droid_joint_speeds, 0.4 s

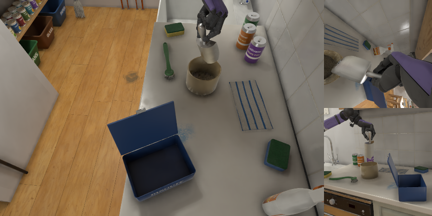R joints -47 51 71 62 -67 -82, 578 413 297, 38 -30 -87, 62 79 0, 10, tips 15 34 122, 24 59 122, 7 59 122, -8 29 64, -17 31 57. Torso joints 522. Base. Camera 1108 345 710, -53 -7 -85, -10 99 -3

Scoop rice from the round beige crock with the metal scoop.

[-0.02, -0.06, 0.02, -0.13, 0.05, 0.04, 1.00, 0.000, 0.000, 0.000, 0.000, 0.000, 0.000, 0.000, 0.000, 0.000, 0.000, 0.000, 0.000, 0.000, 0.000, 0.000, 0.000, 0.000, 0.000, 0.000]
